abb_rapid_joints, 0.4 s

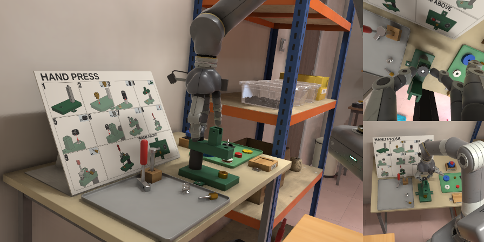R joints 15 17 5 117 -17 54 81, 513 -80 128, 0 0 -100, -22 -97 0, 33, tips 0 -30 176, 30 112 167, 0 27 178, -30 120 161. Torso joints 705. Camera 508 816 343, 6 -98 -21, -99 -8 9
MoveAbsJ [14.7,16.9,5.5,117.2,-16.7,53.7,81.0], vmax, fine, tool0;
g_MoveTo 33.0;
Set_thumb [0.0,-29.6,175.6];
Set_index [30.3,112.0,167.4];
Set_middle [0.0,26.7,177.9];
Set_ring [-30.3,119.5,161.1];
Set_torso [705.1];

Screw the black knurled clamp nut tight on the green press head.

MoveAbsJ [19.0,17.0,10.1,117.2,-18.0,53.8,66.6], vmax, fine, tool0;
g_MoveTo 13.7;
Set_thumb [0.0,-23.6,174.7];
Set_index [30.3,123.5,158.3];
Set_middle [0.0,16.4,175.8];
Set_ring [-30.3,121.8,158.9];
